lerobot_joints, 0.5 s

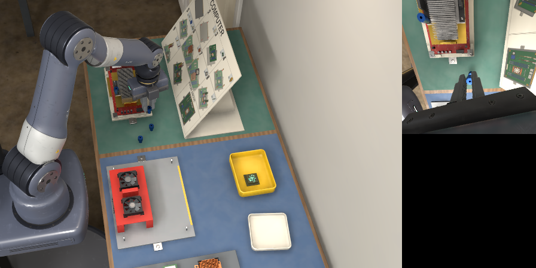R joints -38 33 95 0 53 -66, 391 258 908, 0 -1 -100, 97 25 0, 13. Torso joints 484. Base. Camera 236 -845 2269, 17 57 -80, 98 -21 6
{"j1.pos": -38.0, "j2.pos": 32.9, "j3.pos": 94.9, "j4.pos": -0.2, "j5.pos": 52.6, "j6.pos": -66.5, "grip.pos": 12, "t1.pos": 484.4, "forward.pos": 0.0, "left.pos": 0.0, "turn_left.pos": 0.0}

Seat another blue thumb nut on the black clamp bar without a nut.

{"j1.pos": -49.6, "j2.pos": 41.8, "j3.pos": 79.4, "j4.pos": 0.1, "j5.pos": 58.7, "j6.pos": -83.6, "grip.pos": 10, "t1.pos": 484.5, "forward.pos": 0.0, "left.pos": 0.0, "turn_left.pos": 0.0}
